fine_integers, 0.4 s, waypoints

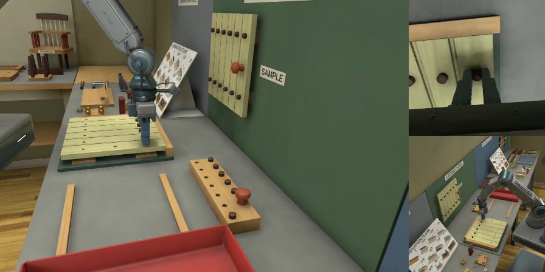R 508 137 867, 0 0 -100, 21 -98 0, 13. Base. Camera 581 -662 1212, 11 92 -38, 99 -10 5
50750,13727,86720,31230,3376,45,1338,0,0,0

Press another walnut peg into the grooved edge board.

50761,13746,86813,31207,3403,16,2538,2,1,2
